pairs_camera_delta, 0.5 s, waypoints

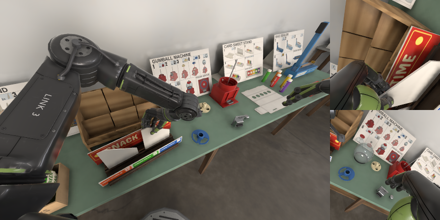R 373 17 327, -1 71 71, -31 -68 67, 96, tips 15 -12 123, 21 106 124, 4 106 125, -13 107 122, -28 104 102. L -57 86 542, -45 80 40, 46 59 -67, 0, tips 16 -38 124, 22 -52 126, 4 -52 124, -12 -49 122, -28 -49 109. Base. Head 9 45. Camera 582, 0 -70 -71

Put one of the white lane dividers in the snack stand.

R: position x=-1 y=-1 z=-1 rotation rx=-0.1 ry=+0.0 rz=+0.1 | L: position x=+0 y=-49 z=-50 rotation rx=-0.5 ry=+6.8 rz=+5.7 thumb thumb_x=+2 thumb_y=-16 thumb_z=-6 index index_x=-1 index_y=+10 index_z=-4 middle middle_x=+0 middle_y=+1 middle_z=-1 ring ring_x=+1 ring_y=+4 ring_z=-2 little little_x=+0 little_y=-1 little_z=+0 | base forward=+0 left=+0 turn_left=-0.1
